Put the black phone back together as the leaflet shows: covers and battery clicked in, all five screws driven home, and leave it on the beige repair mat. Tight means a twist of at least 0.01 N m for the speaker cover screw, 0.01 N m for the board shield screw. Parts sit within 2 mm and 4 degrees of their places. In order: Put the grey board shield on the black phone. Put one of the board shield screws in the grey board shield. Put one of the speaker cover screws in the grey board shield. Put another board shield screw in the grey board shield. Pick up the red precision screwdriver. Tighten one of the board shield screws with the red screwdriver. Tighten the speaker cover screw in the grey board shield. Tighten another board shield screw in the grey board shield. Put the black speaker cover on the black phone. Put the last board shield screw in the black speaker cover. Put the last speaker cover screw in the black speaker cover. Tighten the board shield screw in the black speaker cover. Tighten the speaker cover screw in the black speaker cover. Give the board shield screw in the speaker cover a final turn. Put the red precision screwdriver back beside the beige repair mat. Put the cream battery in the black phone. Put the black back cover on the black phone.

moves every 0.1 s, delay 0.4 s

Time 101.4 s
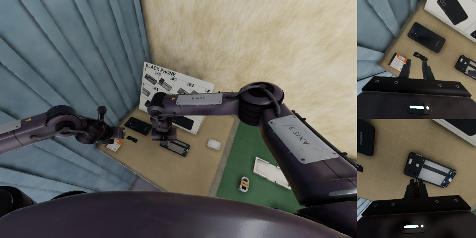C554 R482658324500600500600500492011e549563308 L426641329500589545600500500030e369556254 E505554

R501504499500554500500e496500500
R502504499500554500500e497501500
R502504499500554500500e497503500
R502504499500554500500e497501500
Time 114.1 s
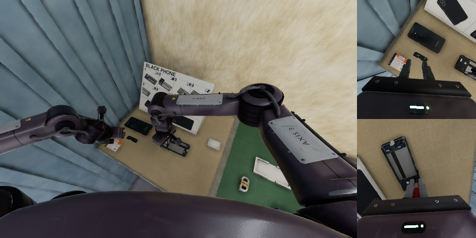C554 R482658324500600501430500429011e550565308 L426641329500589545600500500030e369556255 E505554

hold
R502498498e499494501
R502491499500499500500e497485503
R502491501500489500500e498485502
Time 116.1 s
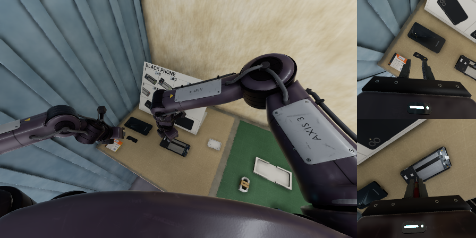C554 R485655329500600500571500429011e545546307 L427641329500589545600500500030e369555254 E505554

R503499504500451500500e498503500
R503499504500451500500e499502500
R503499504500451501500e499501500
R503499504500450501500e499501500
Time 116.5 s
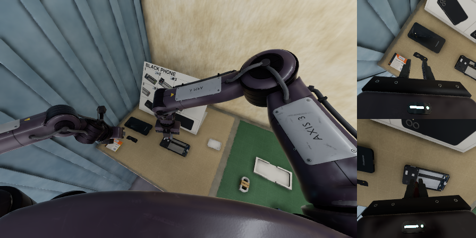C554 R486655331500600500599500489011e545545307 L427641329500589545600500500030e369555254 E505554

R504499504500450500500e499502500
R504500504500450500500e498503500
R503499504500451500500e498501500
R503499504500451500500e498501500
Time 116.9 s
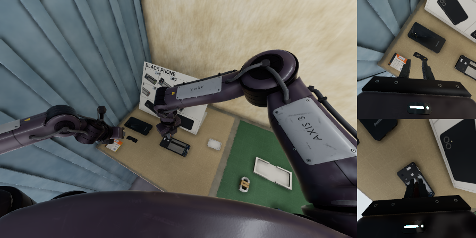C554 R487655334500600500580500560011e545545307 L426641329500589545600500500030e369555254 E505554

R503499503500452500500e499503500
R503499503500458500500e498502500
R503499503500465500500e498502500
R502500501500474500500
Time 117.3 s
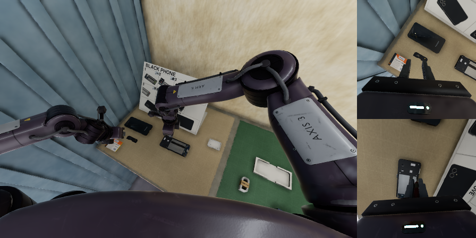C554 R488655336500600500506500600011e545545307 L426641329500589545600500500030e369555254 E505554

R502500500500482500500
R501498500500488501500
R501499499500493501500
hold
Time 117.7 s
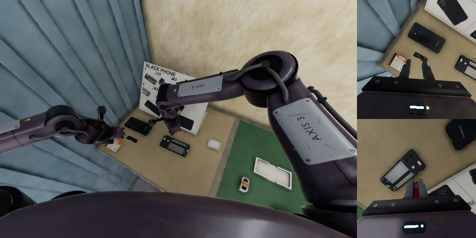C554 R489655338500600500450500586011e545546307 L427641329500589545600500500030e369556254 E505554

hold
hold
R501499499
hold
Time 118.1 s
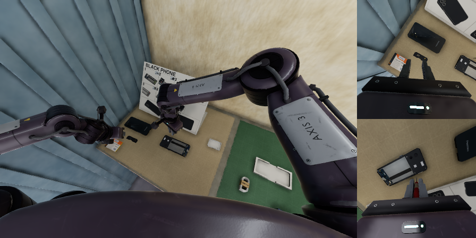C554 R489655339500600499429500570011e545544307 L427641329500589545600500500030e369555254 E505554

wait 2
R499501494
R497502490
R497502491
R499502495
hold
R501501499
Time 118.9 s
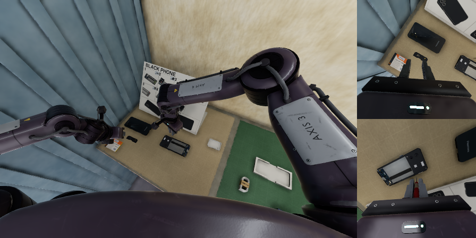C554 R489655339500600500429500570011e545544307 L426641329500589545600500500030e369555254 E505554

hold
hold
hold
hold
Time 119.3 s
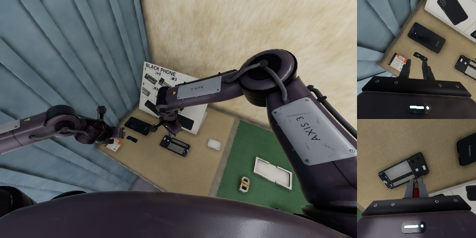C554 R488656336500600500429500570011e544545307 L427641329500589545600500500030e369555254 E505554

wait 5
R501503499
R501506499500504500500
R501504499500523500500
R501504499500543500500
R501504499500552500500
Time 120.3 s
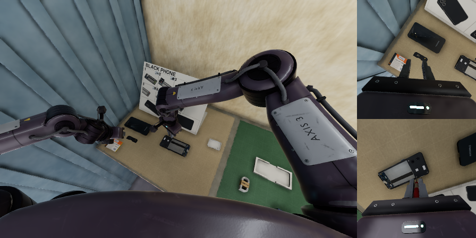C554 R488657336500600500429500570011e544545307 L427641329500589545600500500030e369555254 E505554

R501504499500554500500
R501504499500554500500
R501504499500554500500
R501504499500554500500
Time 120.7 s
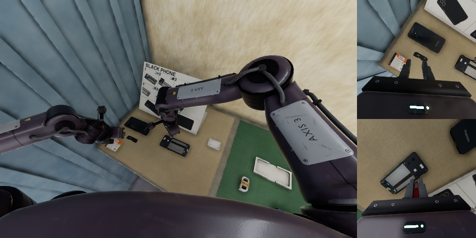C554 R488657337500600500448500585011e545549308 L426641329500589545600500500030e369556254 E505554

R501504499500554500500
R501504499500554500500e502511498
R501504499500554500500e501507498
R501504499500555500500e499505499
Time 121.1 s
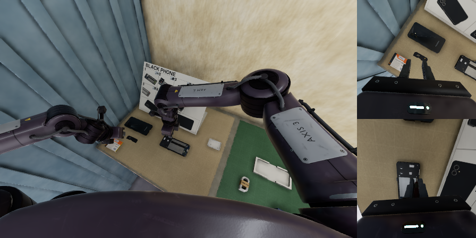C554 R488657336500600500536500593011e548556309 L426641329500589545600500500030e369555254 E505554

R501504499500555500500e500502499
R501504499500554500500e500503499
R501504499500554500500e500504499
R501504499500554500500e500503499
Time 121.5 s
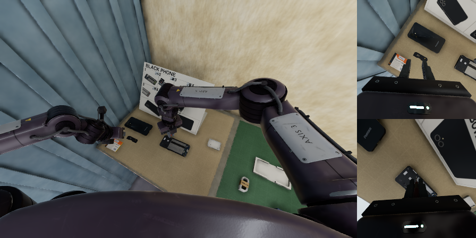C554 R488658337500600499593500537011e550562308 L426642329500589545600500500030e369556254 E505554

R501504499500554500500e498502500
R501504499500554500500e497502500
R501504499501555500500e498503500
R501504499501554500500e498505500
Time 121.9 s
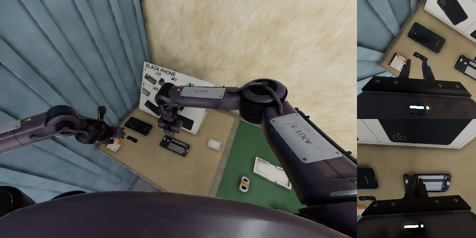C554 R488658337500600499594500466011e550562308 L426641329500589545600500500030e369556254 E505554

R501504499500554500500e502511498
R501504499500555500500e501514498
R501504499500555500500e501509498
R501504499500554501500e501507499
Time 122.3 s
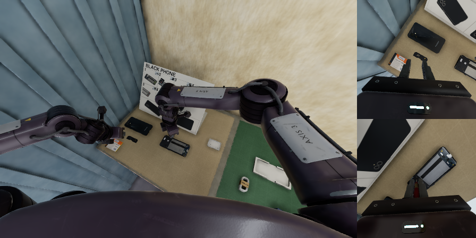C554 R488658337500600499538499408011e550562308 L426641329500589545600500500030e369556254 E505554

R501504499500554501500e501505499
R501503499500554500500e498507499
R501503499500551500500
R501503499500532500500
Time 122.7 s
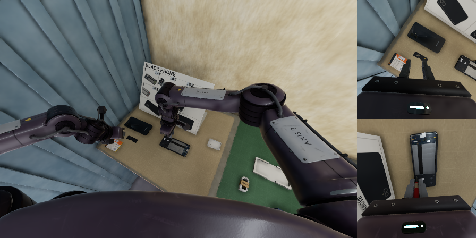C554 R488658337500600500449500414011e551565308 L426641329500589545600500500030e369556254 E505554

hold
hold
hold
R501500499
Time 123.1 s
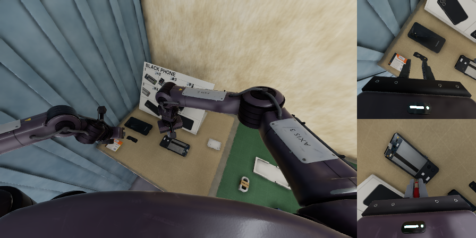C554 R488658337500600500405500469011e552567308 L426641329500589545600500500030e369556254 E505554

R501497499501497500500e499494501
R501496499501478500500e496480503
R501497498500457501500e493471504
R501498498500448501500
R501498499500447500500e490481501
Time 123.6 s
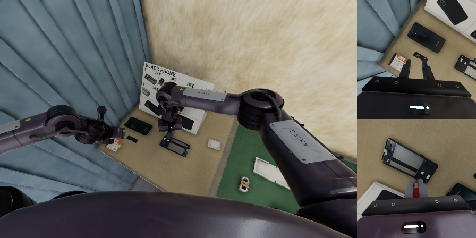C554 R488658336500600500401500486011e552568307 L426641329500589545600500500030e369555254 E505554

R502499499500447500500
R501499499500446500500
R501499499500446500500
R501499499500447500500
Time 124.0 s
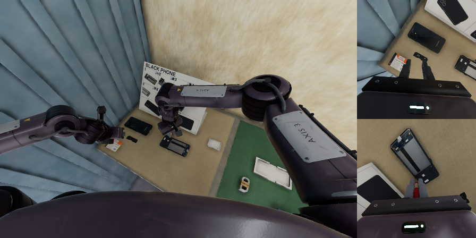C554 R488657336500600500416500445011e551558308 L426641329500589545600500500030e369555254 E505554

R500499499501447500500
R501499499501447501500e495492499
R501499498500446500500e498499500
R501499499500446500500e498502500
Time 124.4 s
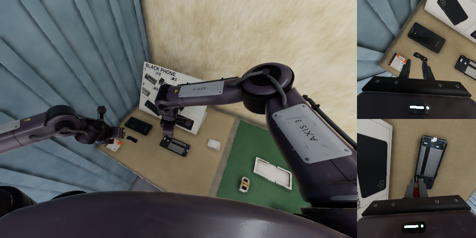C554 R488657336500600499494499400011e547551308 L426641329500589545600500500030e369555254 E505554

R500500499500447500500e497503500
R501500499500447500500e497501500
R501499498500446501500e496500499
R501499499500446501500e499501500
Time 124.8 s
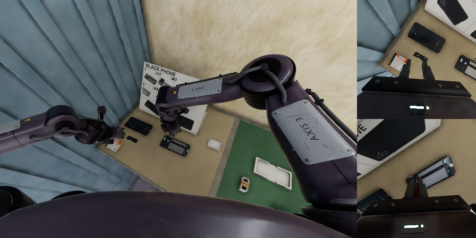C554 R488657336500600500562500421011e546548308 L427641329500589545600500500030e370555254 E505554

R501499499500447500500e498503500
R501499499501447500500e498502500
R501499498500447501500e499500500
R501499498500447501500e499499500
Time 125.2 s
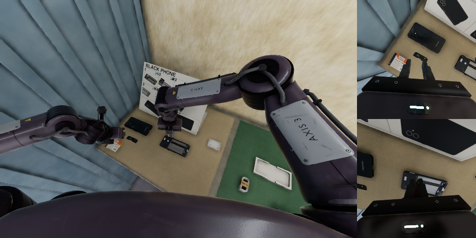C554 R488657336500600499600500503011e545547308 L427641329500589545600500500030e369555254 E505554

R501500499500446500500e498500500
R502500499500446500500e498503500
R501499499500446500500e498503500
R501499499500447500500e498502500
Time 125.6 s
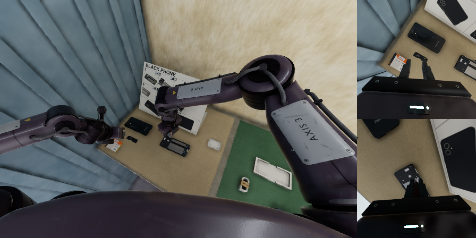C554 R488657336500600500573500568011e545547308 L427641329500589545600500500030e369555254 E505554

R501499499500447500500e498498500
R501499499500450501500
R501500499500469500500
R501500498500490500500
